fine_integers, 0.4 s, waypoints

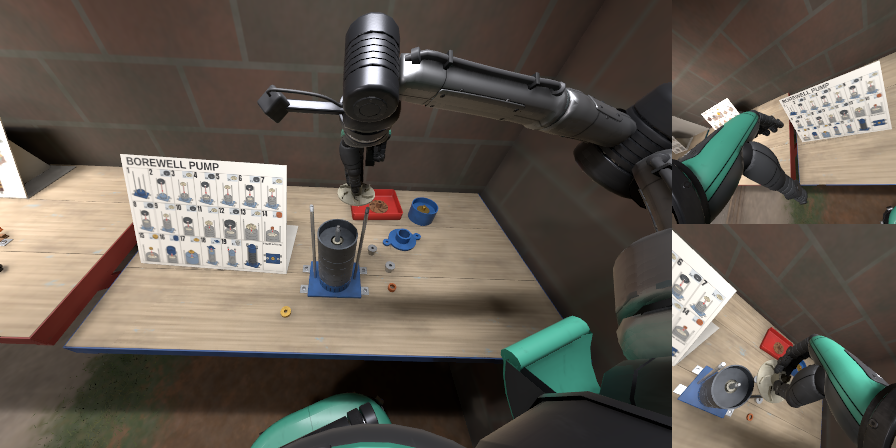R 435 -187 1066, -4 -11 -99, 93 -37 1, 10, tips 15 34 123, 24 57 125, 6 61 125, -10 42 56, -22 42 51. L 426 247 1210, 0 0 -100, -100 0 0, 96, tips 15 12 123, 21 -106 124, 4 -106 125, -13 -107 122, -28 -104 102. Base. Head -20 40. Camera 128 -29 1309, 64 -26 -72, -34 -94 4
43453,-18707,106572,25376,17206,-1448,1022,1491,3361,12344,2411,5656,12472,567,6110,12499,-1041,4190,5602,-2169,4153,5083,42578,24719,121025,-22191,22167,-7,9600,1506,1202,12308,2108,-10567,12423,399,-10621,12530,-1252,-10690,12154,-2812,-10439,10221,0,0,0,-3494,6993

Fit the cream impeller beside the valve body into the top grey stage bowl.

43181,-15660,101307,25269,17538,-1517,23,1687,5013,11748,2242,4909,12180,538,5135,12093,-1065,4213,5577,-2073,4074,5146,42562,24693,121012,-22196,22174,-12,9600,1506,1202,12308,2108,-10567,12423,399,-10621,12530,-1252,-10690,12154,-2812,-10439,10221,-2,4,2,-3492,6991
